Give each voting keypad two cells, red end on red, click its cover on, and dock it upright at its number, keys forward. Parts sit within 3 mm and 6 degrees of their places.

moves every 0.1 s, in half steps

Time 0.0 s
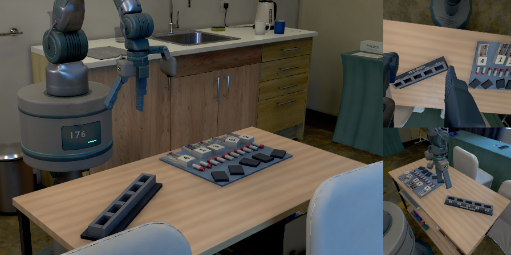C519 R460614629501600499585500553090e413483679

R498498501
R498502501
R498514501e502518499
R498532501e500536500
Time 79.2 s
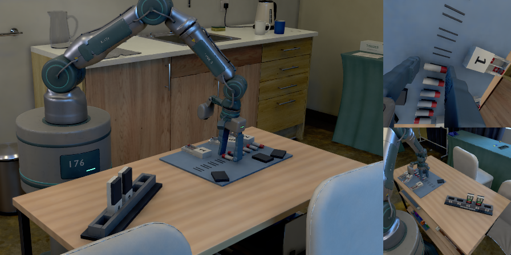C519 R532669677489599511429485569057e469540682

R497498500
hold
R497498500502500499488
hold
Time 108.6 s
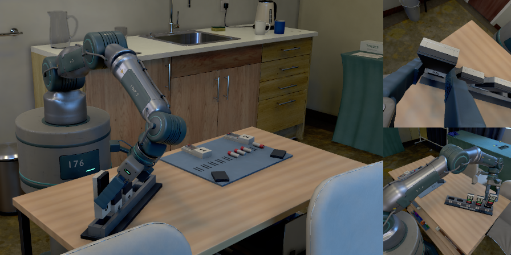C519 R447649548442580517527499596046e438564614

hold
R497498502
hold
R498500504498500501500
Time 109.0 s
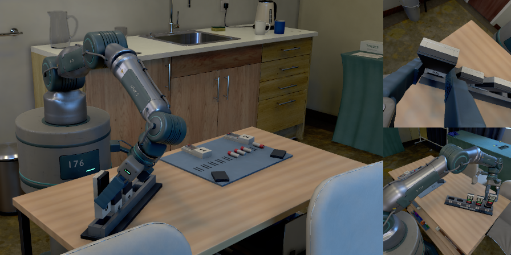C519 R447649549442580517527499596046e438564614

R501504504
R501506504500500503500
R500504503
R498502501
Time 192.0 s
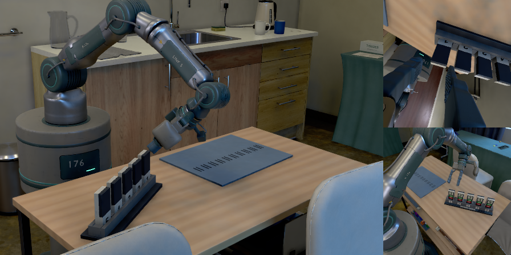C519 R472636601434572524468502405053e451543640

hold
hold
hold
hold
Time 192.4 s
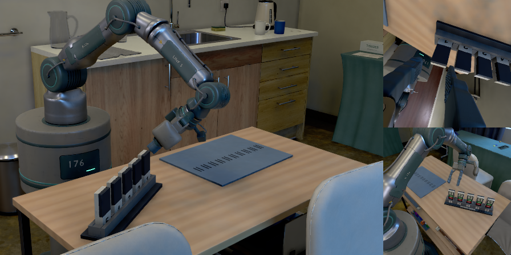C519 R472636601434572524468502405053e451543640

done
